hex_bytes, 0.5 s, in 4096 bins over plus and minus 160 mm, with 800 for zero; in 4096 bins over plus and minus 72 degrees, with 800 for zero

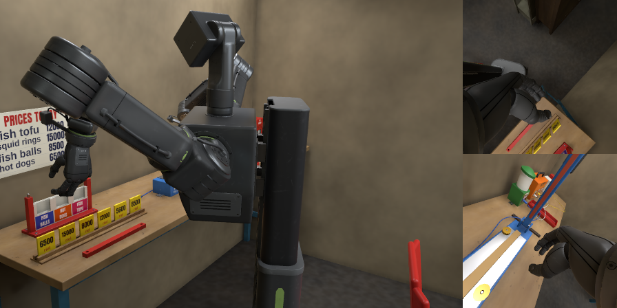R -142 447 1717, -7 100 3, 47 0 88, 26, tips 12 20 104, 20 59 105, 5 59 105, -9 34 55, -18 33 50. L -387 325 907, -70 61 37, -43 -77 47, 26, tips 12 -20 105, 20 -59 105, 5 -58 105, -9 -34 56, -18 -33 50. Base. Camera 627, 1 26 97, 100 -4 0

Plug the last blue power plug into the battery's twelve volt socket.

7FE7FC7FC800800800AC08008008008008008008008008008008008008008008008047FD7FE800800800ACB8008008008008008008008008008008008008008008008408CB992
